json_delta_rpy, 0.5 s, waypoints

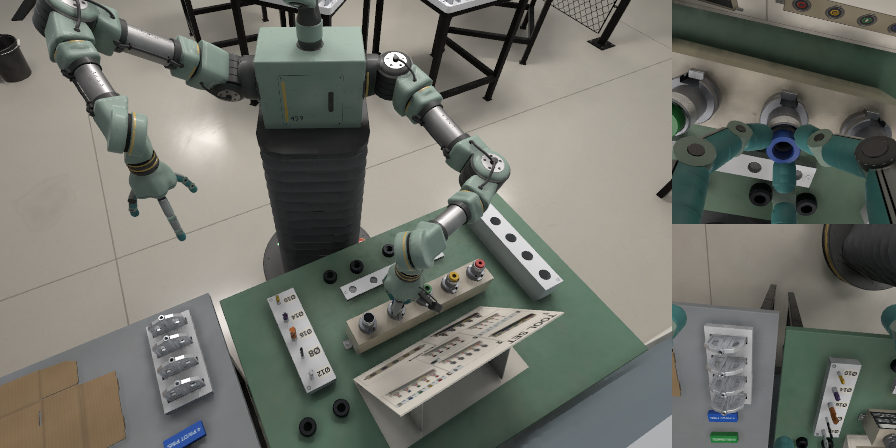R 397 -337 318, 0 0 -100, 0 100 0, 142, tips 0 -82 147, 71 41 147, -71 41 147. L 558 208 141, 0 0 -100, 93 -37 0, 19, tips 0 17 146, 16 -9 146, -16 -9 146. Base. Camera 980 32 1044, -59 2 -80, 3 100 1

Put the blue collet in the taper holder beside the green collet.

{"right": {"position": {"x": 0.0, "y": -0.3, "z": -0.3}}, "left": {"position": {"x": -26.3, "y": 12.2, "z": 29.0}, "rotation": {"roll": 0.1, "pitch": 0.2, "yaw": 0.0}, "grip": 0.20, "thumb": {"thumb_x": 0.0, "thumb_y": 5.1, "thumb_z": 0.2}, "index": {"index_x": 4.3, "index_y": -2.5, "index_z": 0.5}, "middle": {"middle_x": -4.6, "middle_y": -2.5, "middle_z": 0.3}}, "base": {"forward": -0.1, "left": 0.1, "turn_left": 0.0}}
